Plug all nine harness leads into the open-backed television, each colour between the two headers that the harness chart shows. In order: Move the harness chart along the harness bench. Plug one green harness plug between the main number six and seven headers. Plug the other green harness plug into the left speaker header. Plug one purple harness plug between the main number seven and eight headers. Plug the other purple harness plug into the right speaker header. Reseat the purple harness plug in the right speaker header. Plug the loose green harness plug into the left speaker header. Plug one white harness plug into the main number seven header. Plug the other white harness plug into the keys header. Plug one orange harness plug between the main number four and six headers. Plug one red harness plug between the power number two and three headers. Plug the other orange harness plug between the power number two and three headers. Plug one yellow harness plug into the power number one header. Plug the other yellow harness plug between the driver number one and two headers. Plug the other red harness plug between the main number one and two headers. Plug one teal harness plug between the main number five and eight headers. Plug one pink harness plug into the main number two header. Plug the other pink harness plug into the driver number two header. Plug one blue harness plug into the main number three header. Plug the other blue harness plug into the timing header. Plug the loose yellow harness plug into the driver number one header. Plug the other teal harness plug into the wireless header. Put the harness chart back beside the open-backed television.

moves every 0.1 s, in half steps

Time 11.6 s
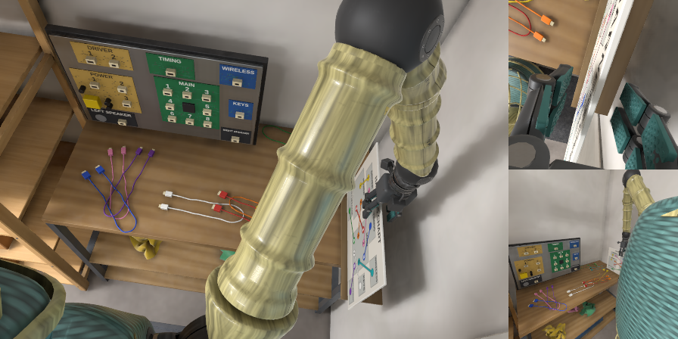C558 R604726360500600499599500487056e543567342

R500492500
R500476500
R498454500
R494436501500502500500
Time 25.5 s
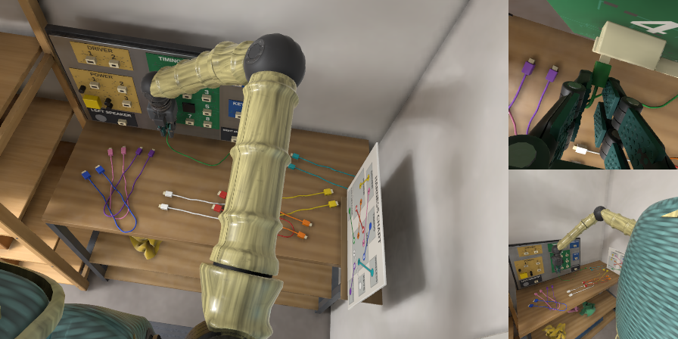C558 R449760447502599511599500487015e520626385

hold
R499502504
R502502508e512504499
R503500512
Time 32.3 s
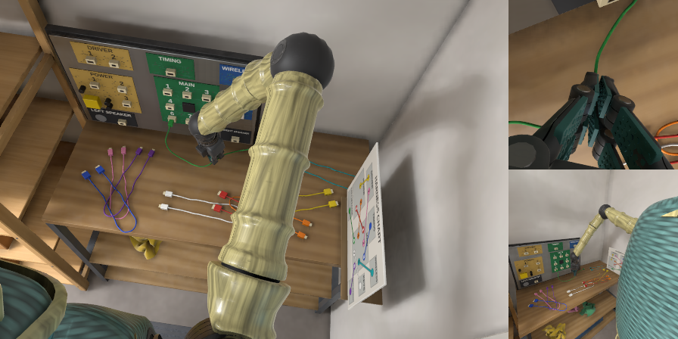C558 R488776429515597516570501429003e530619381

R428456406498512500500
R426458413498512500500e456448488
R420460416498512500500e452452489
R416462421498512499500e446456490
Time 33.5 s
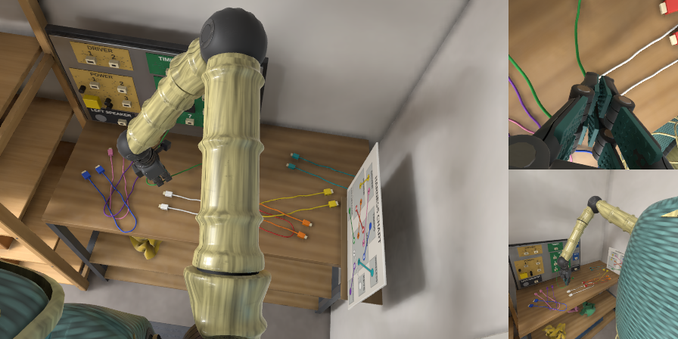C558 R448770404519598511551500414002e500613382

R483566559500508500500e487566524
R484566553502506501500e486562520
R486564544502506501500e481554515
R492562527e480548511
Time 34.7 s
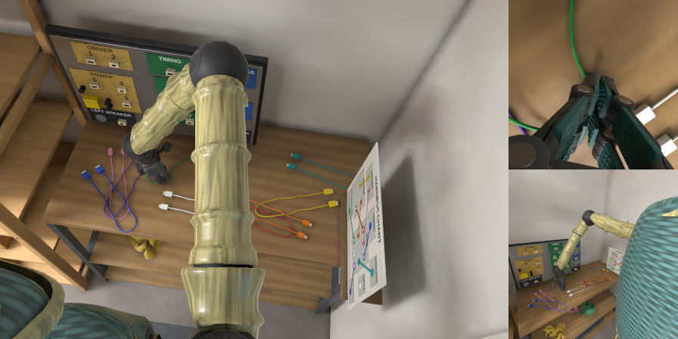C558 R444791417519598510546500411002e494634389

hold
R498502500500500500518
hold
R500502500
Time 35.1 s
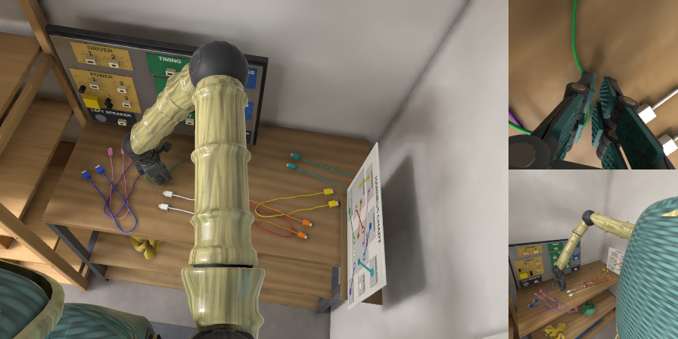C558 R444791417519598510546500411019e494635389

hold
R500500500500500500506
R500488500
R500468500
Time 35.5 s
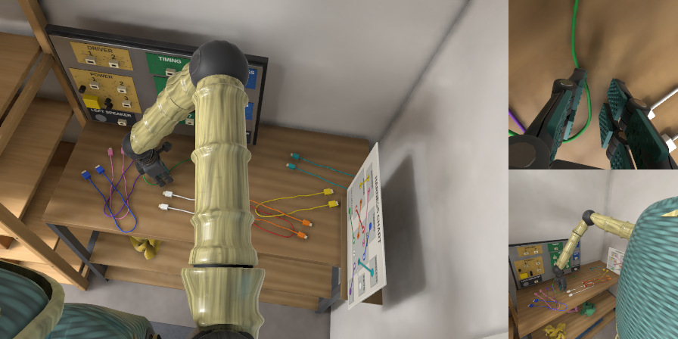C558 R444790417519598510546500411027e494634388

R504444499e524448488
R512426497500504502510e539436484
R542424494499512504500e569430479
R576430492498522509509e599432474
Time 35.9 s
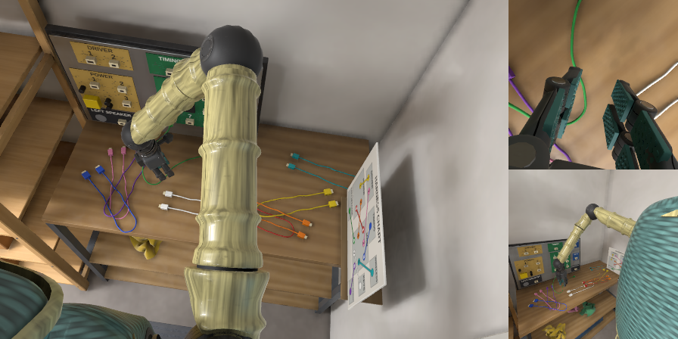C558 R448775416518598510543501410037e502622385

R602450488496530511500e625450472
R610470488495532512509e629468471
R609500493495530512500e617490474
R605522500496528509500e604512479
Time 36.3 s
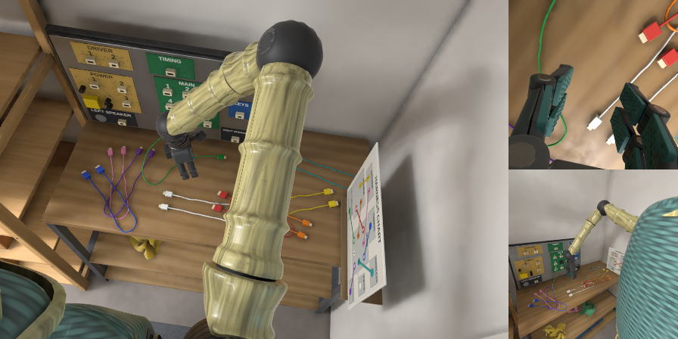C558 R468768415511599505524502403055e528615380

R581532522496520507500
R554532553497512505500
R531532579498506500500e520546508
R518530592e505552513
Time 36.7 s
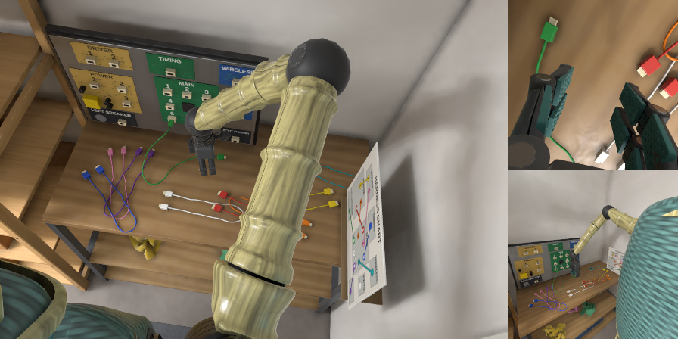C558 R484775425507600501511500401055e539624380

R511526582e497544513
R506518560e494528510
R502512534e497516505
R499504515e500500500
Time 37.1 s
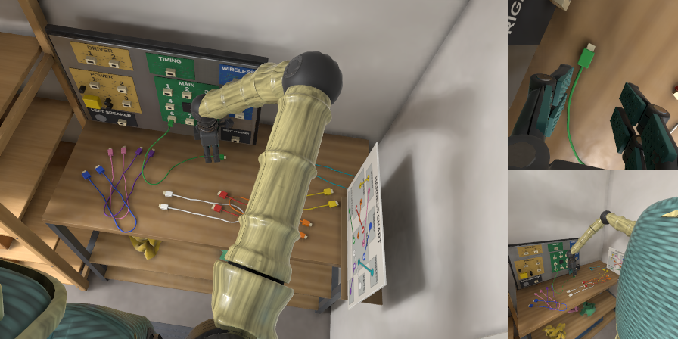C558 R486779438507600500511499401055e539633382

hold
hold
hold
hold
hold
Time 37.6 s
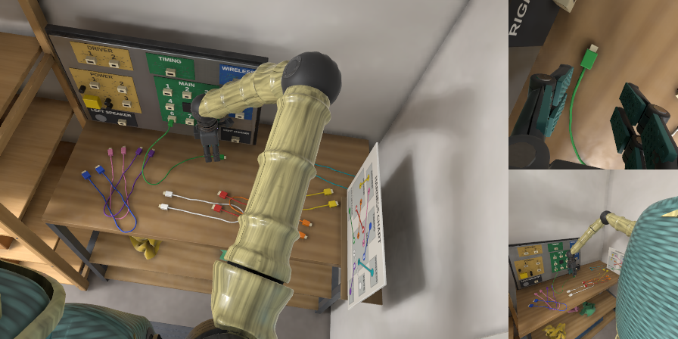C558 R486779439507600501511500401055e538632382

R498502499
hold
hold
R501520506500498500478
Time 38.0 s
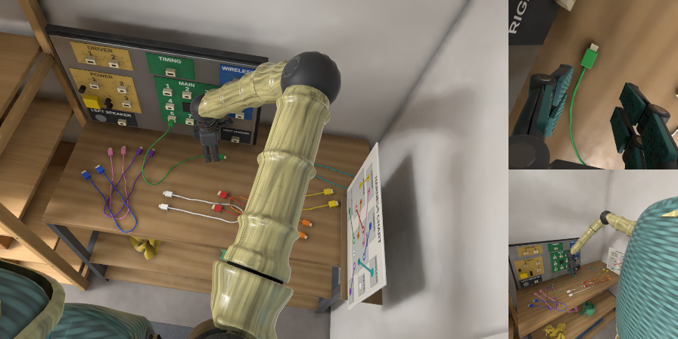C558 R485779439507600501511500401055e538632382

R503538514500496498500
R504546516501496496500
R503542514501496496500e486528510
R504534507
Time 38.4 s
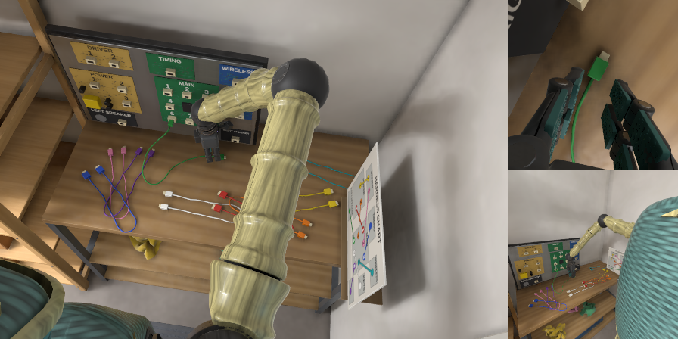C558 R486788442510600501514499401033e535639385

R502526501
R500522502
R498520500
R498514499
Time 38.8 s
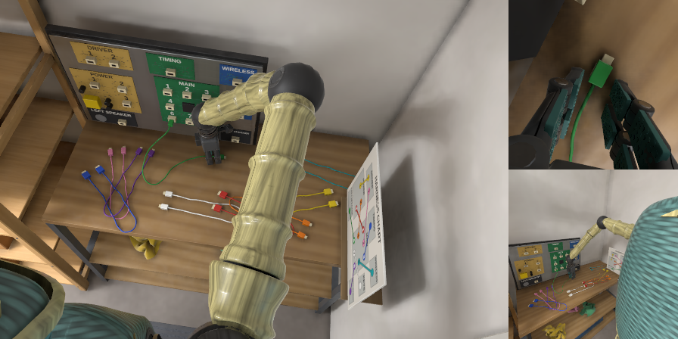C558 R487792442510600501514500401033e533643386

hold
R500506498500500500490
R500506498500500500490
R500506500500500500473
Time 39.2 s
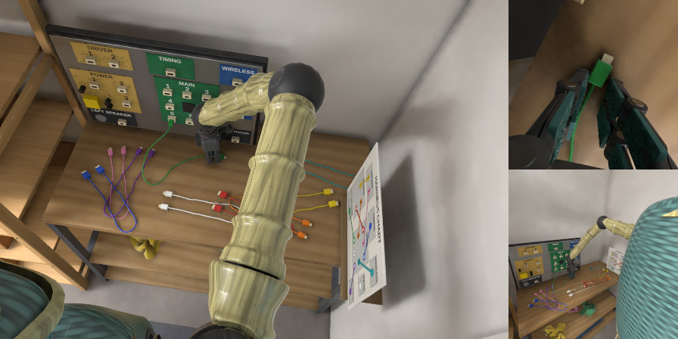C558 R487792442509600501514500401023e533643386

hold
hold
hold
hold
hold
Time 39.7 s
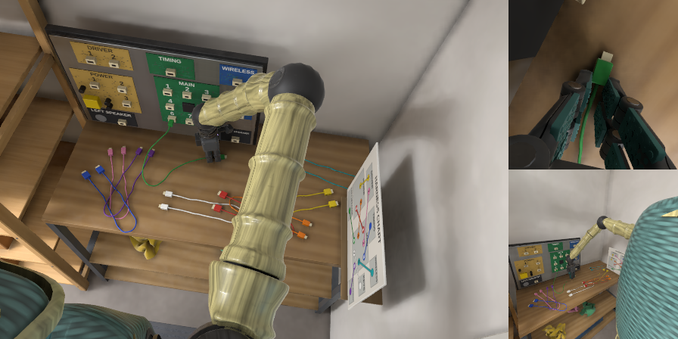C558 R487792442509600501514500401015e533643386

R500488498
R497470497
R489452488500496500500e514456489
R479444472500492500500e513448487
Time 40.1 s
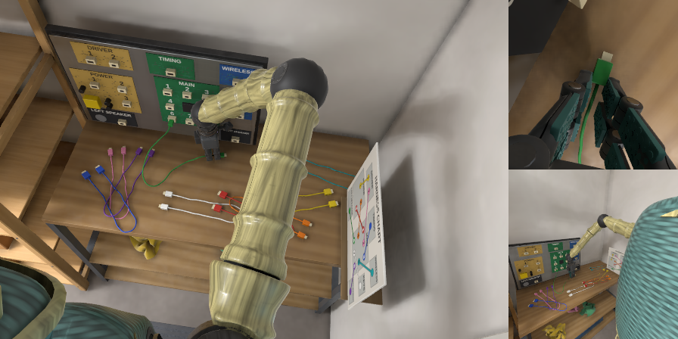C558 R486787441509600502515500401015e534638385

R458448444500484500500e499440488
R440458422498478500500e485436489
R432466411498476500500e473442492
R429466408498474500500e471446492
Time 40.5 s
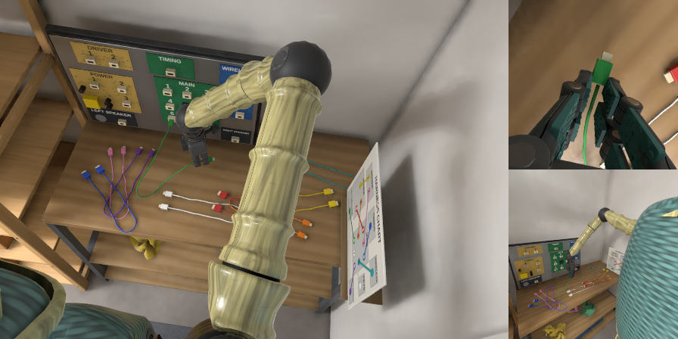C558 R474776426508600503530501405015e531626383

R431466407498474500500e467448491
R429468410498474500500e461450493
R425472417500474500500e455458494
R421474426500474500500e448464496
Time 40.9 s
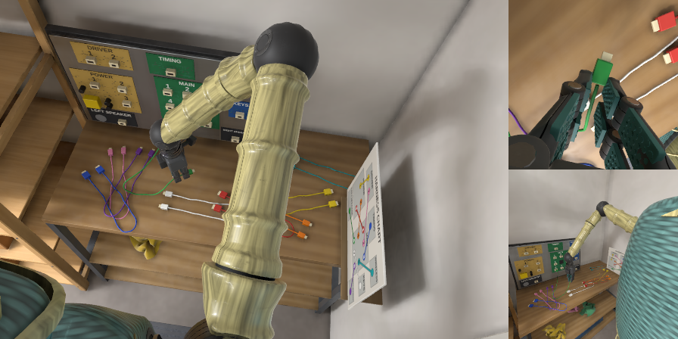C558 R459769407507600505548501412015e522616381

R412480441498472500500e442476499
R403486457498472500500e437490505
R396496475498474500500e432502508
R389500491500476502500e424510508
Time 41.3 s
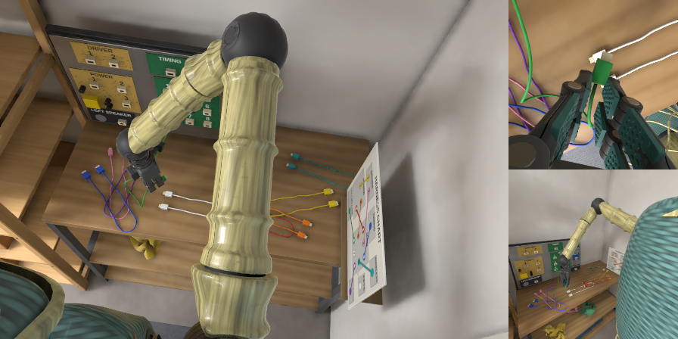C558 R439765397506600506565500424015e507614382

R383504499500474502500e420518509
R380504506502474500500e419522507
R379506508502474500500e419526505
R381506508500474502500e422528502
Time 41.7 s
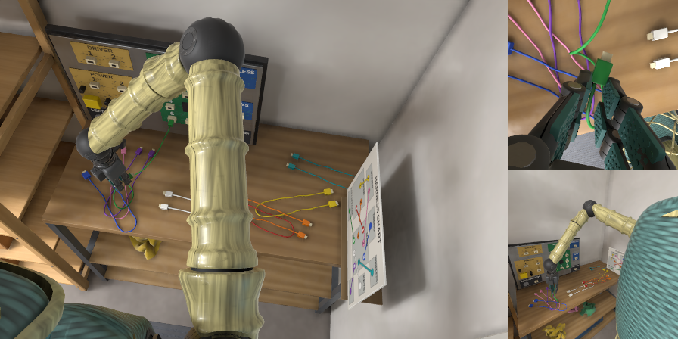C558 R413766398506600507578500438015e489620384

R387506510500472502500e428530501
R397506518502472501500e438532500
R421508531502474501500e457532502
R447508545502476501500e478528503
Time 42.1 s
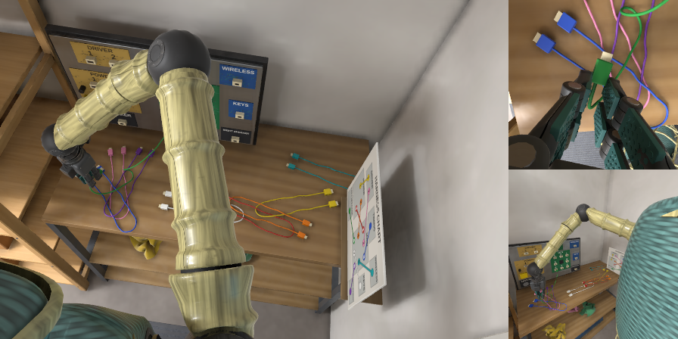C558 R393767401504600508588500453015e475628385

R478510563502474501500e502530508
R506510579502474500500e523530511
R530510593502474500500e538530514
R545512602502474500500e548530513
